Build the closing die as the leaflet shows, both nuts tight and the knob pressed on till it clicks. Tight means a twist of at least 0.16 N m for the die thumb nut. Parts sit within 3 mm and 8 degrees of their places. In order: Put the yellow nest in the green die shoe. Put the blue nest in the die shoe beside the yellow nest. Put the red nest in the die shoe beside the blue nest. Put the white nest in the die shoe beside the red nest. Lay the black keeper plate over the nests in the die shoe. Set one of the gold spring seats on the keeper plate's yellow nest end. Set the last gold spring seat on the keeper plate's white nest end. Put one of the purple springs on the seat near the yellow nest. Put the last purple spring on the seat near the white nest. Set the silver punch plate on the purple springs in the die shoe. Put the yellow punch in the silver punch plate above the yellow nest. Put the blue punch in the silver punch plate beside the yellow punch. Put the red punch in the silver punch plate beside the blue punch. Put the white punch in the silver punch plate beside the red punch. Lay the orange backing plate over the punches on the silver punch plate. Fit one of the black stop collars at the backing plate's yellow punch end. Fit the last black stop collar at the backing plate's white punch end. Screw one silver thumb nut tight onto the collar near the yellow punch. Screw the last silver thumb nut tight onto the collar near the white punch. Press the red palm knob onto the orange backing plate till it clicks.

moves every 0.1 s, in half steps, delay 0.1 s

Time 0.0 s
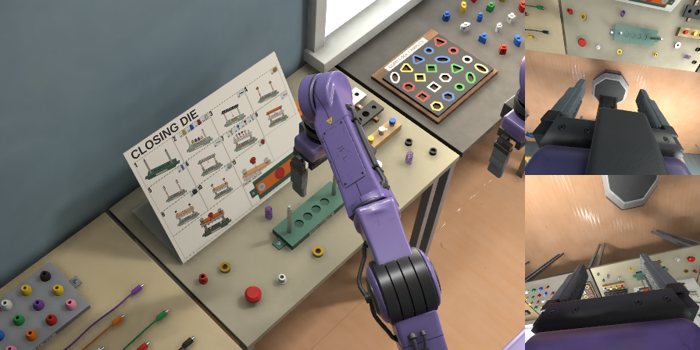C555 R606785460500600500424500435094e685759464 L518789453500600500576500565094e541744373

hold
R500494500 L500494500
R500482500e500482500 L500482500e500482500
R500462500e500464500 L500464500e500464500
R500444500e498446499 L500444500e500448500
R501430498e499434497 L501430498e499442502
R501430498e499434497 L501428498e499440502
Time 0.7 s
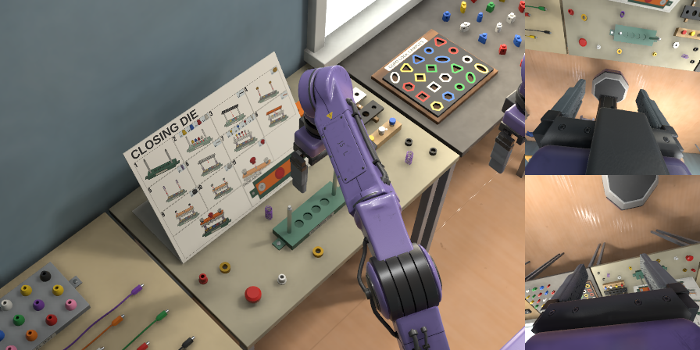C555 R606779460500600500424500435094e685752464 L518783453500600500576500565094e541738373

R500432500e499434497 L500432500e500440500
R500438500e500438500 L500438500e500440500
R500446500e501442503 L500446500e500440500
R500460500e502454505 L500460500e501444498
hold
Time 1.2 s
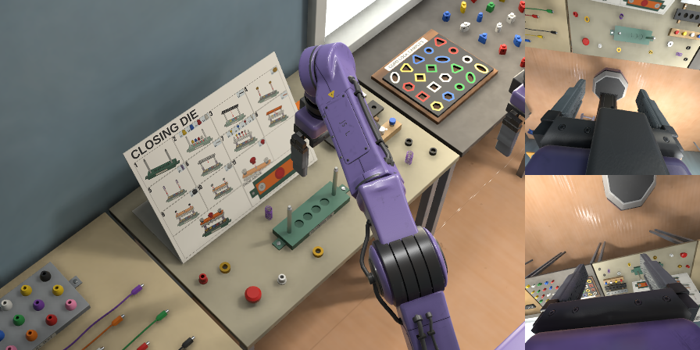C555 R606767460500600500424500435094e685741463 L518771453500600500576500565094e541726373

hold
hold
hold
hold
hold
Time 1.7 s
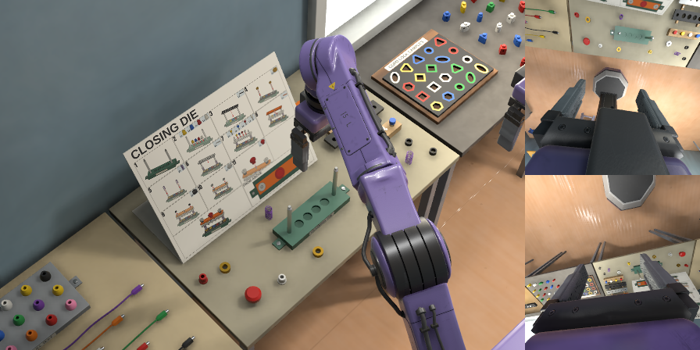C555 R606765460500600500424500435094e685739464 L518769453500600500576500565094e541724373

hold
B507500492
B521500476
B537499456
R497504512 L496506514 B549497441
B556496432
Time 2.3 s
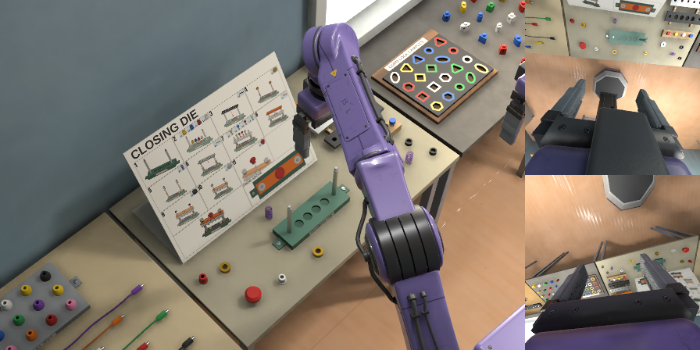C555 R609765467500600501419500441094e688739466 L520768467500600501581500559094e536724391

L505502509 B558496432
B554497439
B545498449
L499496493 B531499464
B515499483
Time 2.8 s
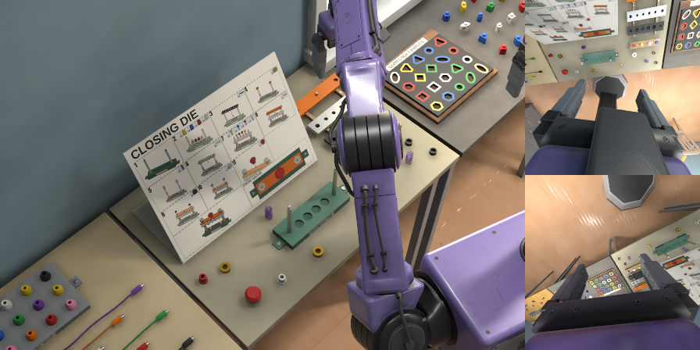C555 R618766491500600500408500460094e695739471 L532770510500600500592500540094e531724428

R500496491 L498496490 B508500504
B512500524
L494498493 B523501542
R490504509 L489506506 B532501557
R487506514 B539502568
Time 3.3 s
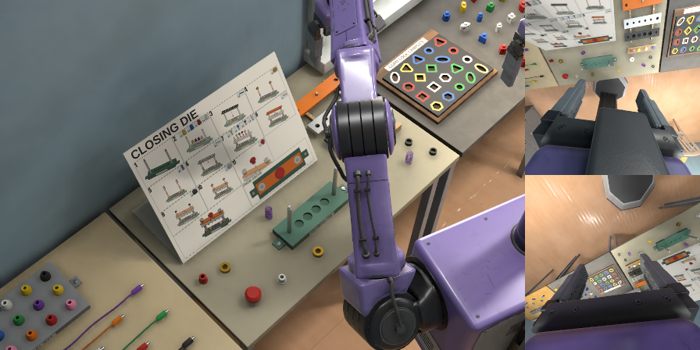C555 R610765497499600501411500454094e684739487 L522768511499600501589500545094e524724429

B542503573
B542503573
L500496491 B538502565
B531501553
B522501539
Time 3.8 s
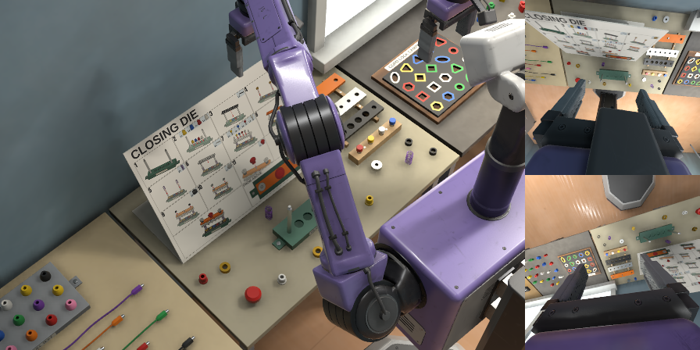C555 R571765514500600500424500435094e648739521 L483769507500600500576500565094e506723427

L506498501 B512500521
R508498497 L507496499
hold
L507496499
R502500501
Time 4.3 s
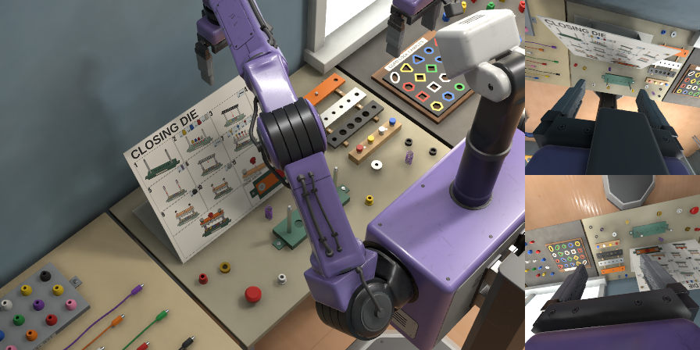C555 R564765516500600500428500431094e642739525 L476769505500600500572500569094e504724426

L497502503
hold
hold
hold
R500516496500502500500
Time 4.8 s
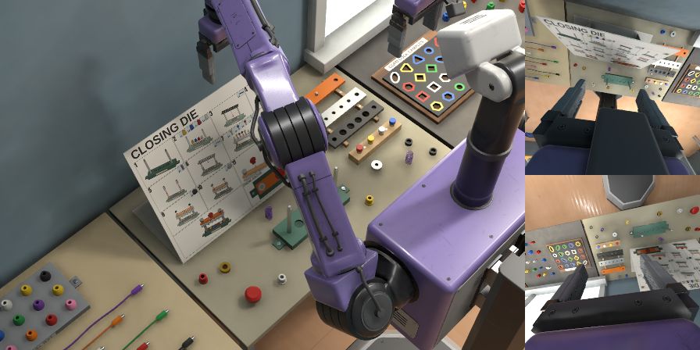C555 R564765517500600500428500431094e642739525 L476769505500600500572500569094e504724427

R495536491498506499500
R489574484497514497500
R486606477497522497500
R483638469495530496500e492542527
R479658463493536497460e486548531
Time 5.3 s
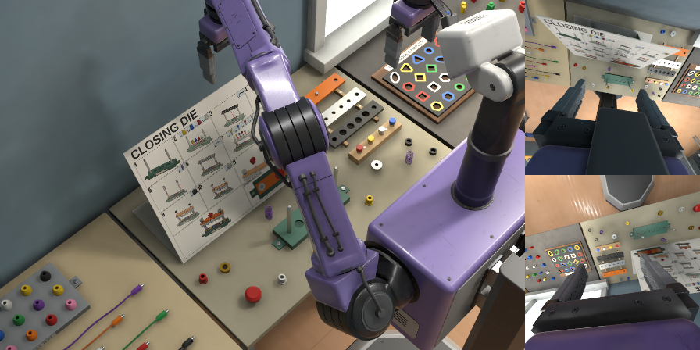C555 R562776514501600499423500436094e642743527 L476769505500600500572500569094e504724427

R478670460491542496460e479550532
R476674459491544496460e473546532
R477676457491546496481e465544530
R477676457490548498500e459544530
R477676457490548498500e452546529
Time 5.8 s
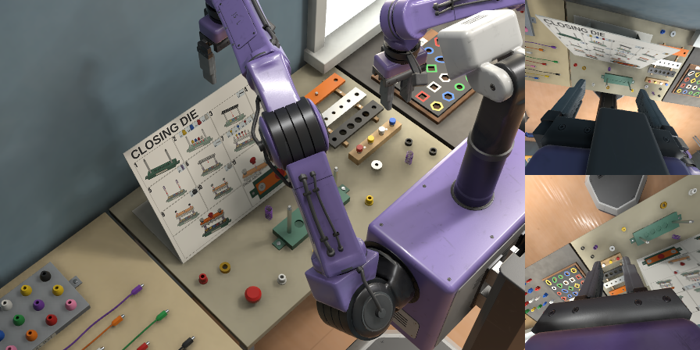C555 R558808507504600493409501459036e636751533 L476769505500600500572500569094e504724427

R475676456489546500500e443552530
R475676456489546500500e438552527
R475676456491542500500e431560527
R478670460491538500500e431562522
R480656465493532501500e433564519
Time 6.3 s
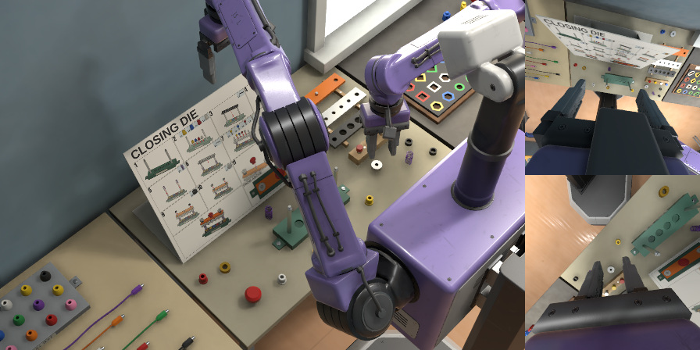C555 R554841499502599486401501488036e624761539 L476769505500600500572500569094e504724427

R484626476495524502500e449556512
R489594484497516501500e464546508
R494558493e481530505
Re492516503
hold
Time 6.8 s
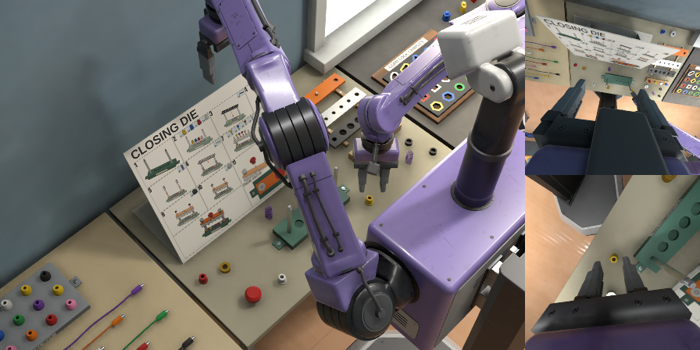C555 R551862495500598483400501501036e616769540 L476769505500600500572500569094e504724427

hold
hold
R500500500
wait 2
R500514500
R498530499
R500548500
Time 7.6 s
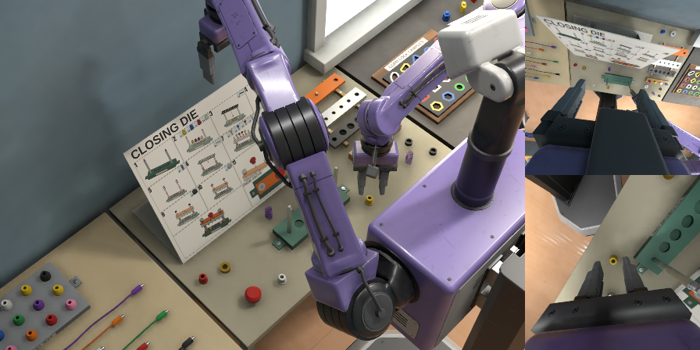C555 R551863495500599483400500502036e616770540 L476769505500600500572500569094e504724427

R498556499
R500548500
R500534500
hold
R500508500
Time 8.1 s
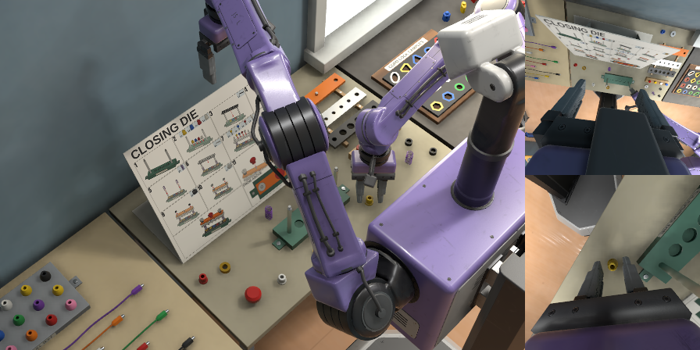C555 R551872495500598483400501502036e612774540 L476769505500600500572500569094e504724427

hold
R500500500500500500464
R500500500
hold
hold
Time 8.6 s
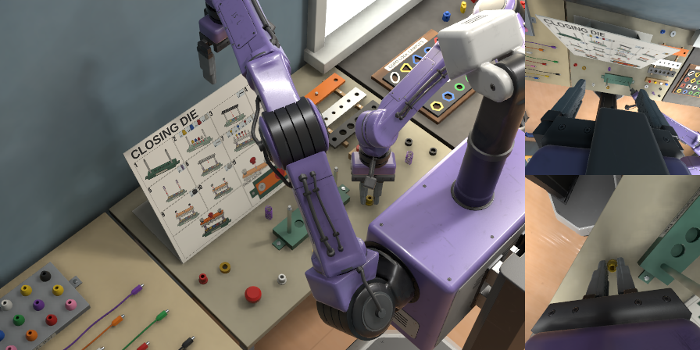C555 R551873495500598483400500502015e612774540 L476769505500600500572500569094e504724427

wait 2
R500484500
R497464497500502500500e511482500
R483432484499504502500e505470498
R463412464500510500500e480454496
R431416439500516500500e429456487
